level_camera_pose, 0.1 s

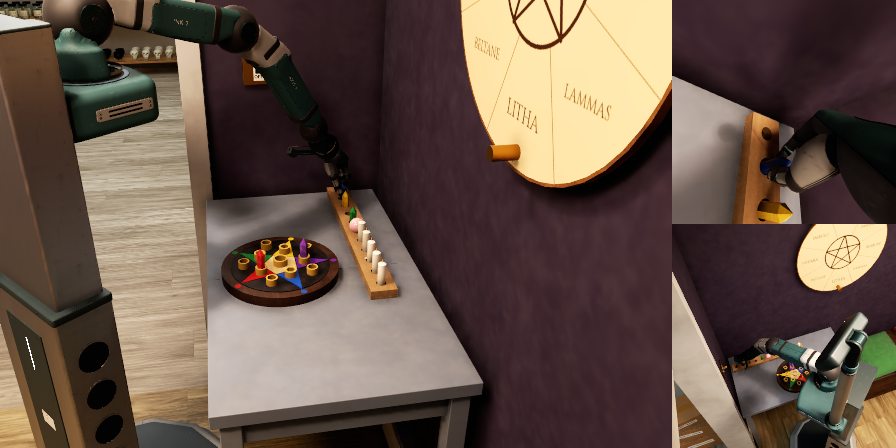R 23 731 1616, 21 97 -13, 42 3 91, 3, tips 15 34 124, 15 60 125, 7 44 67. Base. Camera 782, 0 46 89, 100 -1 0
R506683654521597487542503591003t500500500i500500500m500500500 B500500500

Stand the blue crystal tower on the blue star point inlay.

R506683654534593487528504596000t500507498i501493498m500500499
